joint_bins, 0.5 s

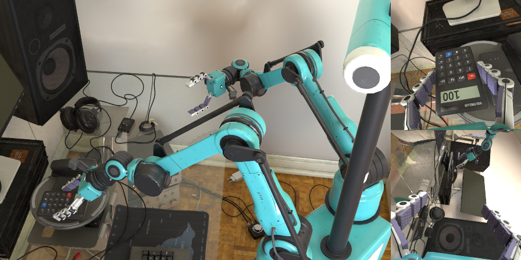R joints 15 64 134 89 101 4, 679 -96 891, 7 100 -1, 7 1 100, 116. L joints 23 24 135 162 -45 25, 613 490 888, 56 48 -68, 65 -76 0, 91. Torso joints 25. Camera -420 972 2190, 51 -51 -69, -71 -71 0

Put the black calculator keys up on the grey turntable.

128 128 128 128 128 128 255 128 132 134 128 129 127 181 128
